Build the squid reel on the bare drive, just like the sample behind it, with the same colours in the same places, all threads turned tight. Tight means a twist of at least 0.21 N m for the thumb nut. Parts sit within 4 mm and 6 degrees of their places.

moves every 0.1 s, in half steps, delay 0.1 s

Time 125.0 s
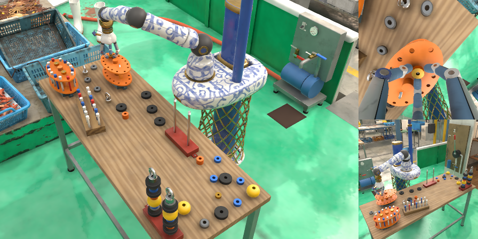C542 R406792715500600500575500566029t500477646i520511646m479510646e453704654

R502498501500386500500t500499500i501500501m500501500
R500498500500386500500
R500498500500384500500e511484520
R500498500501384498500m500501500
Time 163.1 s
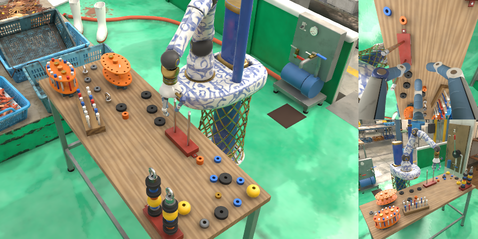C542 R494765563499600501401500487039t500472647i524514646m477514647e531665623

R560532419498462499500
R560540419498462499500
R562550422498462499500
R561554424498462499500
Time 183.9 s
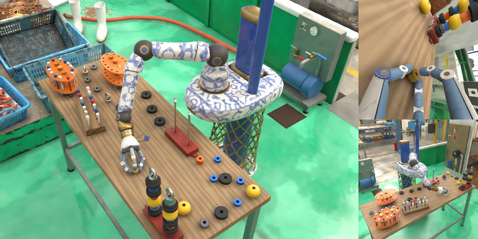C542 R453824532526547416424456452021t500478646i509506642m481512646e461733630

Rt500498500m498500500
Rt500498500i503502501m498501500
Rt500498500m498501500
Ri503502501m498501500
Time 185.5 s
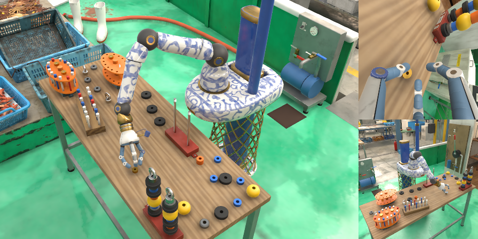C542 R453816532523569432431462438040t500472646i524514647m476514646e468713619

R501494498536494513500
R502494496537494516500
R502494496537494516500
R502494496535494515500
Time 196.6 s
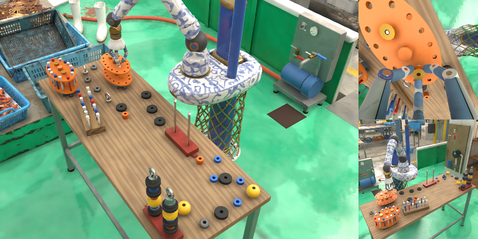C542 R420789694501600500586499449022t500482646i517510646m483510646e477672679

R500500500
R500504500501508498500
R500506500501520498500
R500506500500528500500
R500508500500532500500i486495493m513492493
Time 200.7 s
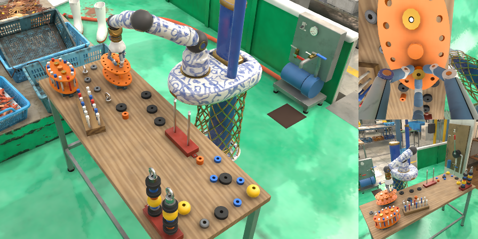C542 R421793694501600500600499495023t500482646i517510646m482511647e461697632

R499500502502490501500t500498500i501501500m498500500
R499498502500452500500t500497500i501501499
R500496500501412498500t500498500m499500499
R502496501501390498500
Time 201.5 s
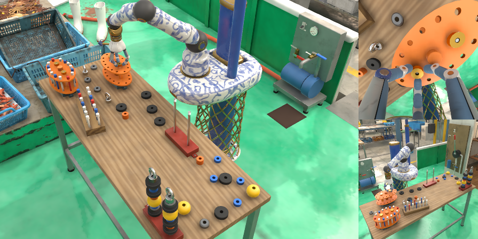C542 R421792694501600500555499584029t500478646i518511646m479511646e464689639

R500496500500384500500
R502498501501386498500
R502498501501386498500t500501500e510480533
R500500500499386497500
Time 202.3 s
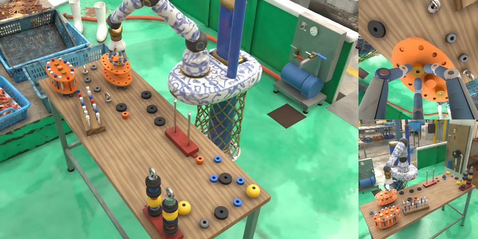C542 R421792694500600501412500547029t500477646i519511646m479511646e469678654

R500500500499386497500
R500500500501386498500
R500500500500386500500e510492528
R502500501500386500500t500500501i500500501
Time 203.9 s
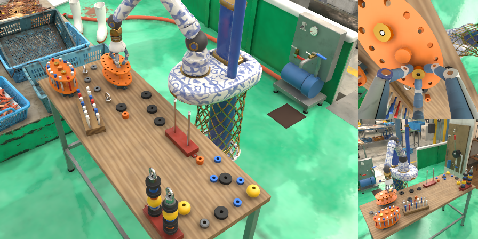C542 R420793695500600501586500449026t500480647i518511646m481511646e476673680

Rt500501500i499499500m501500500
Rt500505497i494496497m506497497
Rt500509495i489493494m511494494
R500500500500508500500t500512494i487492493m513493493
R500500500500546500500t500511495
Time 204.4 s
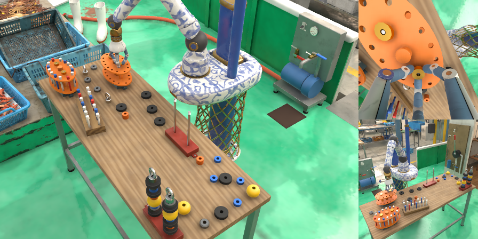C542 R421793695500600501586500449022t500482646i516510646m482510646e476673681

R500500500500588500500i488493494
R500500500500610500500
R500500500500614500500i487494494m511492495
R500498500500616500500
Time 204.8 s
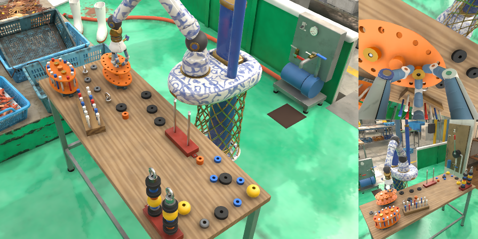C542 R421793695500600501541500409022t500482646i517509646m483511645e475673677

R500498500500616500500
R500500500500614500500
R499500502500614500500
R499498502500616500500
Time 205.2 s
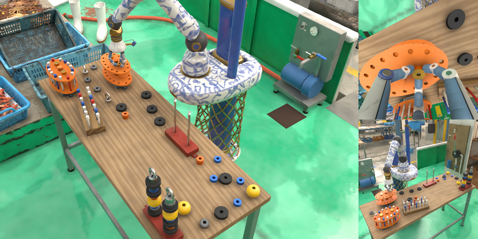C542 R421793694501600500460500408022t500482646i517509646m483511646e473674672

R499498502502616501500
R497500501502614501500i486494493m510491494
R497498503502614501500
R498498504499616502500
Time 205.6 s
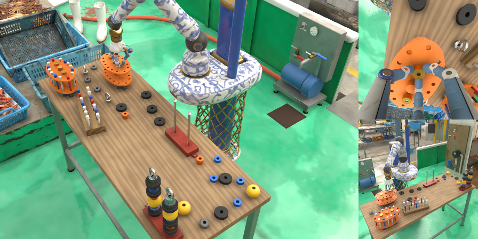C542 R421793694501600500405501467022t500482646i517509646m484510646e472675665

R498498504501616503500
R498498504502616501500i485496493m509492495e487514460
R498498504502614501500
R498498504499614502500
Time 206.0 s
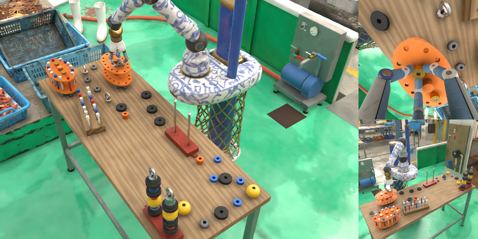C542 R421793694501600500412501548022t500481646i517509646m484510645e470677658

R498498506501616503500
R498498506501616503500
R500498504501614503500e487524460
R500498504499614502500i488496494
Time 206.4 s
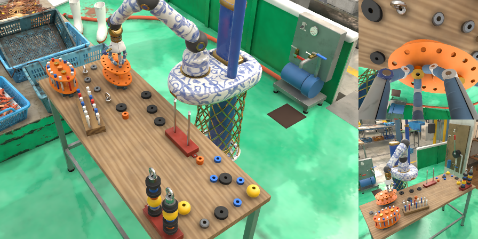C542 R421793694500600500476500597022t500481647i516509646m482508646e467681651

R500498504500616500500
R500498504502616501500
R500498504502616501500
R500498504501614503500i490495495
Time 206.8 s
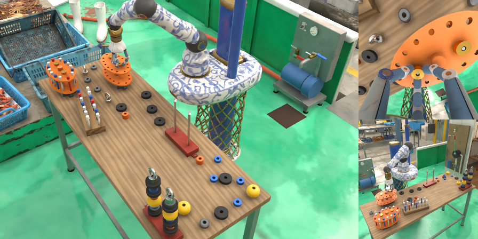C542 R421793694501600500556499583022t500481646i515510645m481508646e464686643

R500498504499614502500e487534464
R501498503499614502500i491493495m513493494
R501498503500608500500t500508496i493495496m510495495
R501498503500568500500t500502499i497498499m503498499
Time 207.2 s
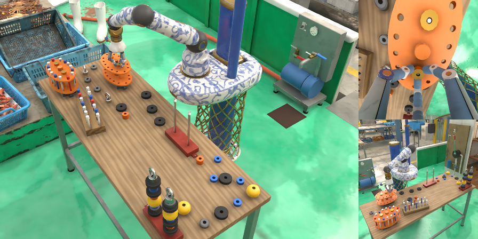C542 R421793694500600500599500516022t500482646i515510646m482509646e462693636

R499498502500526500500t500499500i500501500m499499500
Rt500498500i500501500m498499500
R499498502500490500500t500497500i501501499m498499499
R499498502501452498500i502501499m499500499
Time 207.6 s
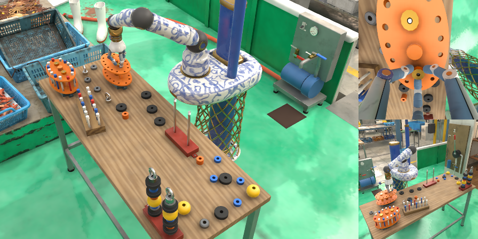C542 R421793694500600500600500496026t500480646i516511646m479510647e461695634

R502498501501412498500
R502496501501390498500i501500500e513468525
R502496501501384498500
R500496500501384498500t500499500i501500500m501500500
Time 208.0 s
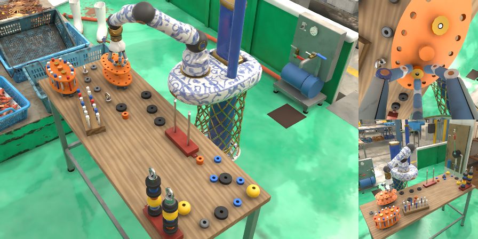C542 R421792695501600501583499555029t500478646i518512645m478511646e463690638

R500496500500386500500
R500496500498386499500t500499500
R501498498499386497500i500500501
R500498500501386498500e513480532
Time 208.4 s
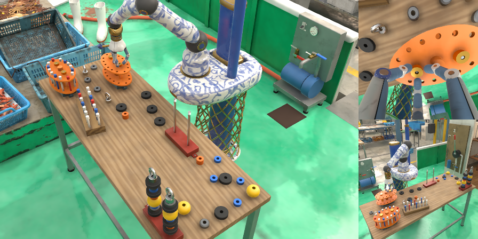C542 R420792694500600500516500599030t500476647i518512645m479511646e466684645

R500498500501386498500
R502500501501386498500
R500500500498386499500
R500500500498386499500i501500500
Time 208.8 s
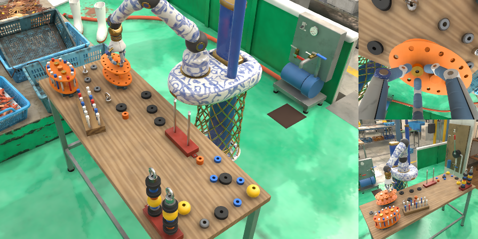C542 R421792695500600501438500578030t500476647i518512646m479511646e469679652

R500500500501386498500
R500500500501386498500m500501501
R501498498499386497500i501500500
R502500501498386499500e508490527
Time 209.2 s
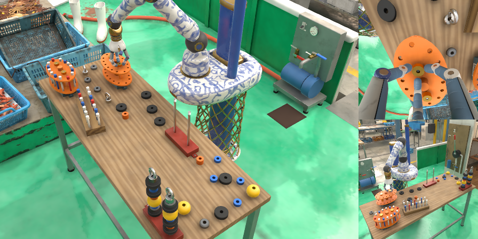C542 R420792695501600501400500507031t500476647i519512646m479511646e471676660

R500500500500386500500
R500500500500386500500m500501500
R500500500501386498500
R500500500501386498500
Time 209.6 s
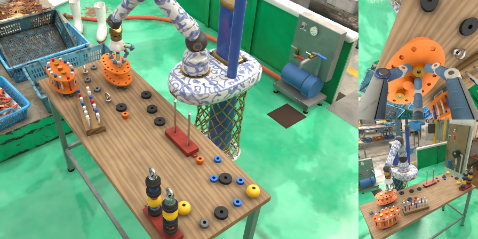C542 R421792695500600500427501432031t500476647i520512646m479512647e473674666

R501500498500386500500
R500500500498386499500
R502502501498386499500
R501504498500386500500
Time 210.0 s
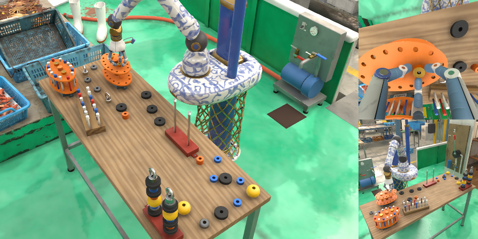C542 R420792695501600500501500400031t500476647i520512646m479512647e474673673

R501504498500386500500i501500500
R500502500500386500500
R500504500500394500500t500503500i498499500m503499500
R500502500500430500500t500505500i496498500m504497500
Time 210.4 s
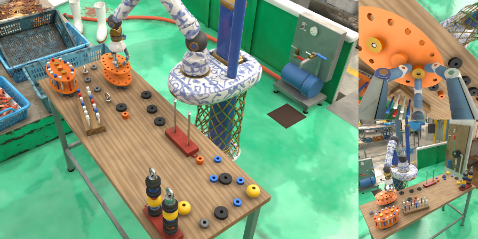C542 R420793695500600501567500426032t500476647i521512646m479512647e476673680

R501500498500472500500t500505500m504497500
R500500500t500505500i496498500m505497500
Rt500501500i500499500m502499499
Rt500505498i495497498m507497497
Rt500508496i490494495m512493494
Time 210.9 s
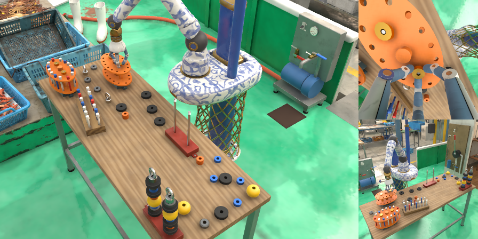C542 R420793694500600501586500450024t500481647i518511647m482510647e476673682

R500500500500508500500t500511495i486492493m515492492
R502500501500546500500
R502500501500588500500
R500500500500610500500m513491493
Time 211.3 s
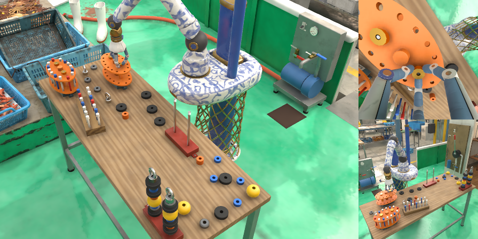C542 R421793694500600501574500432022t500482646i517509646m483510646e476673681

R499498502500614500500t500510495
R499498502500614500500
R499500502500616500500
R500498500500616500500
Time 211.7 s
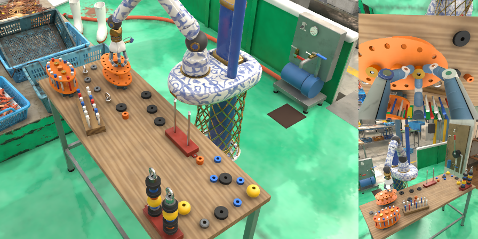C542 R421793694501600500501500400022t500482646i517509646m484510646e474674676

R499498502500616500500
R499498502502614501500
R499498502502614501500e491506461
R499498502500616500500i486495493m511490493
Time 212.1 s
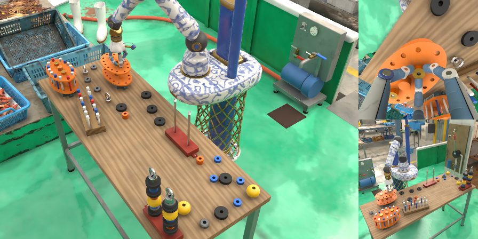C542 R421793694501600501427501432022t500482646i518509646m484510646e473674670

R499498502500616500500
R499498502502616501500
R498498504501614503500
R498498504501614503500
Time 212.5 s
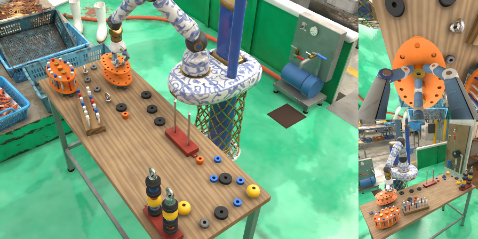C542 R421793694501600500400501509022t500481646i517509646m484510646e471676662

R498498504502614501500
R498498504500616500500
R498498504499616502500e487518460
R498496504501616503500
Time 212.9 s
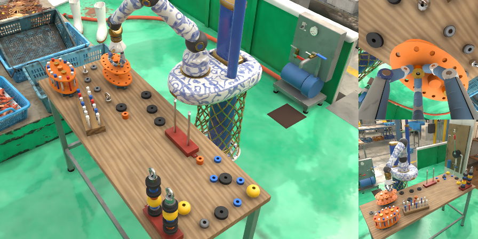C542 R421793694501600500439501579022t500480646i517509646m484509646e468679655

R498496504502616501500
R498498504502614501500
R498498504501614503500
R498496504501614503500
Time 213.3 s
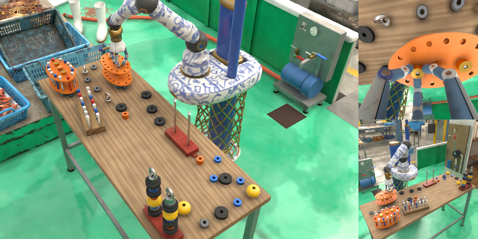C542 R421793694501600500517500599022t500480646i516509645m482508646e466683647

R500496504501616503500
R498498504501616503500t500512495i489495495m514493494e487534460
R499498502499616502500
R499496502499614502500
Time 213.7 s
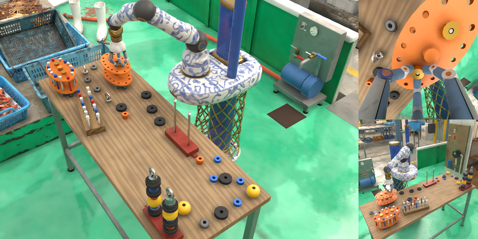C542 R421793694500600500584500553022t500481646i514510645m481508647e464689640

R500498504500606500500t500508496i493495496m512494494
R501498503500568500500t500502499i497498498m504497498
Rt500499500i500500499m499499500
Rt500498501i501500500m499499500
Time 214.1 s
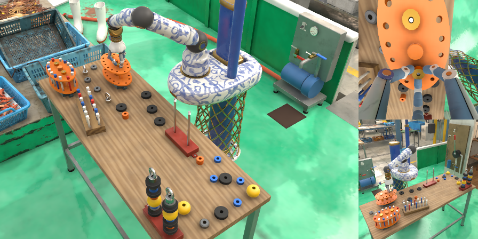C542 R421793694500600500600500495023t500482646i516511646m481510647e461694634

R499498502500490500500t500497500m498499499
R500498500501452498500t500497500i502501500m499500499
R500498500501412498500e509478519
R500496500501390498500
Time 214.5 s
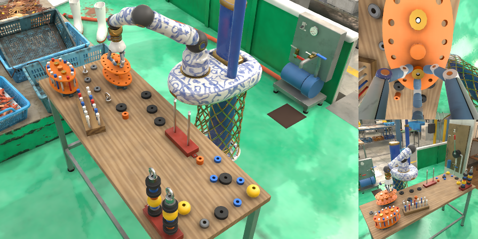C542 R420793694501600500598499517028t500478646i517512646m478510647e462693635

R500496500501386498500
R500496500501384498500i501500500
R502496501499386497500t500499500i502500501m501501500
R502496501499386497500e512472533
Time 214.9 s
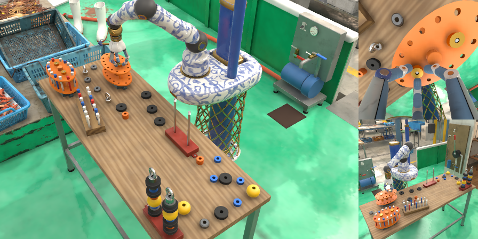C542 R420792695501600501554499584029t500477646i518512646m478511647e465686642

R500496500500386500500
R500498500500386500500
R500500500499386497500i501500500
R500500500499386497500
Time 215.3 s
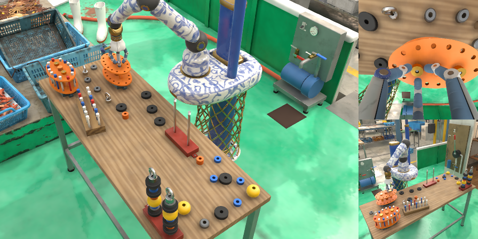C542 R421792695500600501475499597031t500476647i519512646m479511647e467681649

R500500500501386498500
R500498500500386500500
R501500498498386499500
R500500500499386497500e509490530
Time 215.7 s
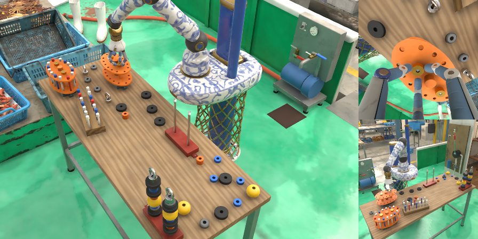C542 R420792694500600501412500547031t500476646i520512646m479512647e470677657

R500500500501386498500
R501500498500386500500
R500500500500386500500
R502500501499386497500m500501500
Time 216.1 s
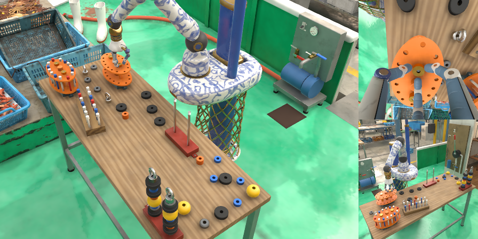C542 R420792694500600501406500467031t500476646i520512646m479511647e472675664

R500500500499386497500
R500500500500386500500
R500500500500386500500e508496523
R501500498500386500500
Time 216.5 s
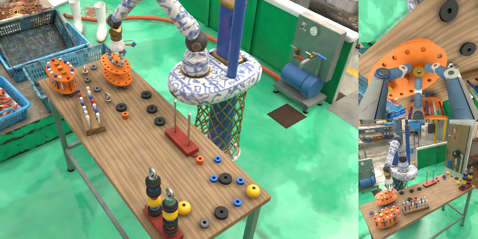C542 R420792695500600501460501408031t500476646i520512646m479512647e474673671

R501502498498386499500
R500502500498386499500
R500504500500386500500
R500504500500386500500
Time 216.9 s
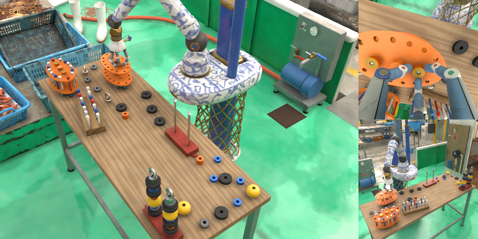C542 R420792695501600500541500409031t500476646i520512646m479512647e475673677

R502504501500392500500t500503500i498498500m503498500
R500502500500430500500t500505500i496497500m504497500
R501500498500472500500m505497500
Rt500505500i496498500m500500499
